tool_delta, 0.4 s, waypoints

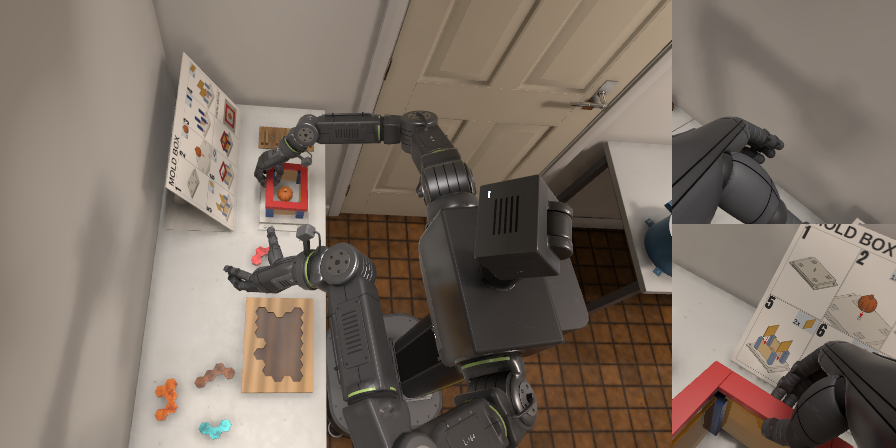R -16 1327 713, -1 94 -34, -100 -4 -9, 15, tips 12 23 105, 18 51 105, 4 52 105, -11 51 102, -24 49 92. L -35 864 327, -46 52 72, 68 -31 66, 81, tips 13 10 103, 18 -89 104, 3 -90 105, -11 -90 102, -24 -88 86. Base. Camera 1432, 12 91 41, 99 -13 0

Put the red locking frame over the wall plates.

R493505501504497502485t501519494i499493498m500496499r501498499l501499500 L500500500500500500500 B500500500
